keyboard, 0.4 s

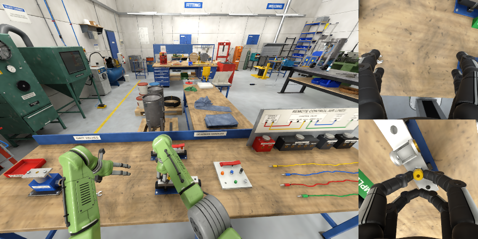R -73 637 398, 1 100 0, -42 0 -91, 11, tips 17 -13 146, 18 14 146, -18 6 143, -18 -4 143. L -339 574 375, 7 92 38, 98 -15 17, 126, tips 18 74 147, 18 -74 147, -18 -74 147, -18 74 147. Base. Camera 732, 0 54 84, 100 0 0

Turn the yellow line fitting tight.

R> w1 e5 x11 thumb 1 -2 2 index -1 3 2 middle 0 2 2 ring 0 -1 1
